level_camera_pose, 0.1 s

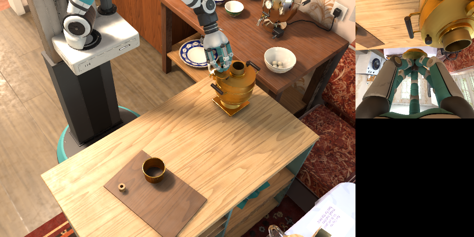R 205 1067 1073, 33 77 -55, 83 -51 -22, 14, tips 0 -16 146, 15 -5 146, 8 11 146, -9 11 146, -13 -4 146. Base. Camera 1373, 2 80 60, 100 -2 0
R551767518533577445583449478014t500500500i500500500m500500500r500500500l500500500 B500500500

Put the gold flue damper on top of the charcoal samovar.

R561763526536577447584448483000t499513492i480507487m490485489r514483486l512505493
